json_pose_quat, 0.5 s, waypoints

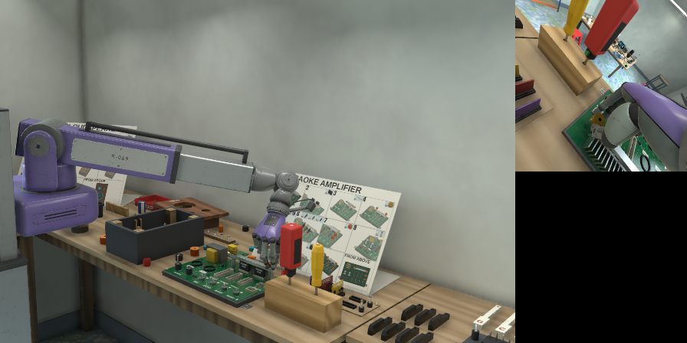R 443 -488 73, 1 -1 -100, -95 -30 -1, 16, tips 15 31 121, 24 62 122, 5 62 122, -8 29 64, -17 31 56. Base. Camera -685 -1486 646, 71 67 -21, 69 -72 3
{"arm": {"position": [0.443, -0.488, 0.073], "rotation": [0.000, -0.806, 0.591, -0.005], "gripper": 0.016, "thumb": [0.015, 0.031, 0.121], "index": [0.024, 0.062, 0.122], "middle": [0.005, 0.062, 0.122], "ring": [-0.008, 0.029, 0.064], "little": [-0.017, 0.031, 0.056]}, "base": [0.000, 0.000, 0.000]}

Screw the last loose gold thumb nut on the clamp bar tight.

{"arm": {"position": [0.442, -0.488, 0.074], "rotation": [0.002, -0.681, 0.732, 0.000], "gripper": 0.001, "thumb": [0.017, 0.052, 0.112], "index": [0.022, 0.051, 0.119], "middle": [0.006, 0.052, 0.118], "ring": [-0.008, 0.029, 0.063], "little": [-0.016, 0.031, 0.057]}}
